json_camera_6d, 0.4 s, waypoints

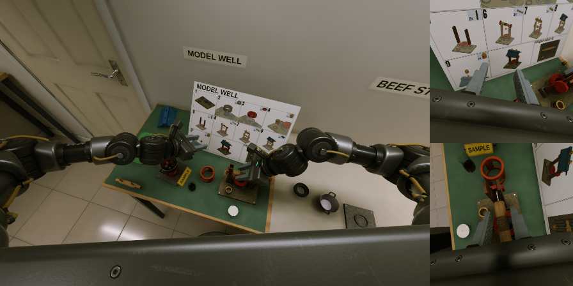R 97 115 654, -57 31 76, 28 -80 54, 31. L -59 -4 685, 64 -13 76, 63 66 -42, 46. Base. Camera 707, 0 -56 -83
{"right": {"position": [0.097, 0.115, 0.654], "rotation": [-0.775, -0.516, -0.365, 0.278, -0.796, 0.537], "gripper": 0.031}, "left": {"position": [-0.059, -0.004, 0.685], "rotation": [0.446, -0.743, -0.499, 0.626, 0.657, -0.419], "gripper": 0.046}, "base": [0.000, 0.000, 0.000]}

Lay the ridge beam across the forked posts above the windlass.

{"right": {"position": [0.136, 0.067, 0.598], "rotation": [-0.724, -0.588, -0.360, 0.373, -0.774, 0.512], "gripper": 0.031}, "left": {"position": [-0.106, -0.048, 0.678], "rotation": [0.316, -0.860, -0.400, 0.815, 0.462, -0.349], "gripper": 0.042}, "base": [0.000, 0.000, 0.000]}
